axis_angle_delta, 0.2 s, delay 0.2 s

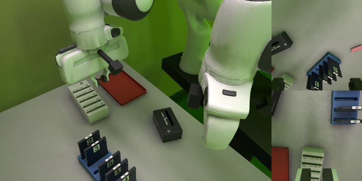R 657 -112 227, -3 22 -97, 98 20 1, 14. L 530 179 276, 1 -6 -100, 65 76 -5, 80. Camera 839 413 684, -36 -64 -67, -87 49 0

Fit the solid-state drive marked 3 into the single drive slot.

right position: 2.0 3.2 -2.5; rotation: 0.18 -0.01 -0.98 27.8
left position: 0.0 0.0 0.0
